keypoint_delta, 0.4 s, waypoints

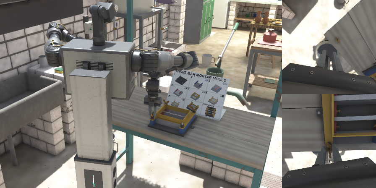R 86 979 1733, 0 100 0, 96 0 -30, 21. L -349 859 1899, 0 100 0, 99 0 14, 20. Base. Camera 1933, 0 43 90, 100 -1 0

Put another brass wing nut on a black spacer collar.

R499501500478500511523500490 L500500500 B500500500
